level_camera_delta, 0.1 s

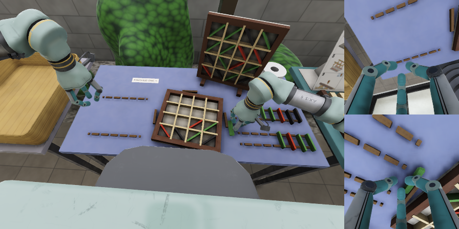R 287 575 317, 0 100 0, -100 0 8, 19, tips 0 -18 147, 15 7 146, -15 8 146. L -300 423 341, 0 100 0, 99 0 14, 21, tips 0 18 147, 17 -9 147, -16 -9 147. Base. Camera 599, 0 84 54, 100 0 0

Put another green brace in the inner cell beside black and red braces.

R495498500500499500506t500500500i502507502m500504501 L500500500500500500499i500500500m500500500 B500500500
